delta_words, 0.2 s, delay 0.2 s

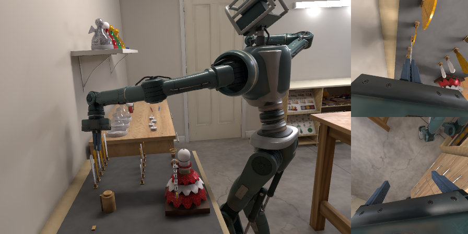R 460 170 1568, 0 100 0, -64 0 -77, 110. L -344 372 941, 3 92 -39, 100 1 10, 1. Base. Camera 1306, -1 26 96, 100 5 0

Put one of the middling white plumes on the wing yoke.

L right 48 up 52 near 28 tipaway 6 tipleft 1 close 1 B500500500
